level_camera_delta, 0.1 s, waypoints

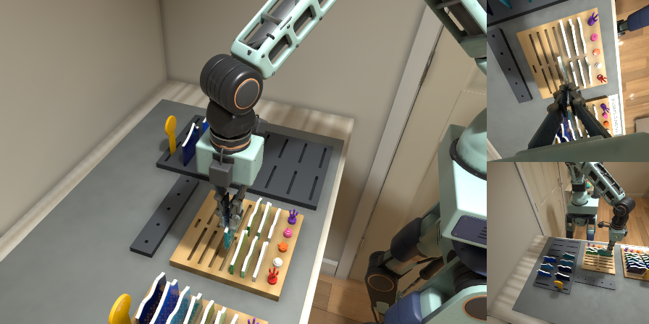R -6 546 476, 0 100 0, 94 0 -33, 5. Base. Camera 688, 2 65 76, 100 -4 0

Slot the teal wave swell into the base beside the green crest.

R492521482500500500495 B500500500
